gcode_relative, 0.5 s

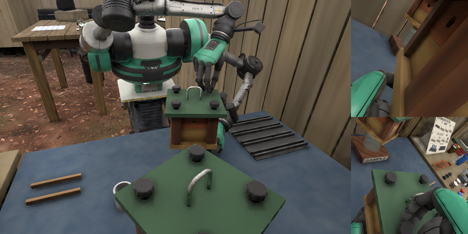R 438 119 257, 0 1 -100, 50 -87 0, 22, tips 14 27 125, 24 65 125, 5 64 125, -10 42 56, -22 42 51. L 474 63 57, -1 -95 -30, -100 1 0, 78, tips 15 2 125, 23 -91 126, 6 -91 126, -10 -43 56, -22 -42 51. Base. Camera 994 -168 513, -82 26 -51, 30 95 0

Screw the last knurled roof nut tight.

T1 G91 G1 X2.0 Y0.7 Z0.0 A-0.2 B0.1 C55.1 S32.9
T1 M100 (thumb) 0.7 -6.0 -0.6
T1 M100 (index) 0.0 4.8 0.1
T1 M100 (middle) -0.2 5.6 0.0
T1 M100 (ring) 0.2 -1.7 5.9
T1 M100 (little) 0.0 -1.6 4.7
T2 G91 G1 X0.0 Y0.0 Z0.0 A0.0 B0.0 C0.0 S63.5
T2 M100 (thumb) -0.9 1.0 -0.2
